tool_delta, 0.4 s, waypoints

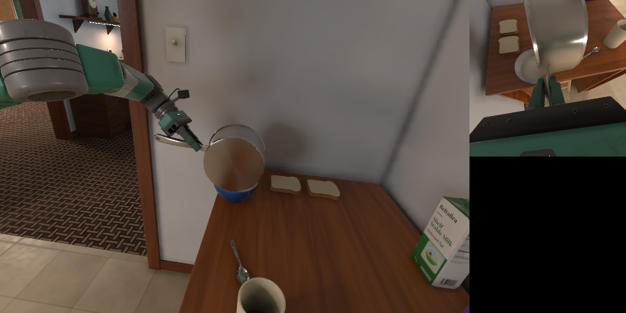R -91 293 664, 71 66 -24, -17 -17 -97, 12. Base. Camera 477, 3 43 90, 100 -7 0

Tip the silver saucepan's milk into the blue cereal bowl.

R506539497536502540488 B500500500
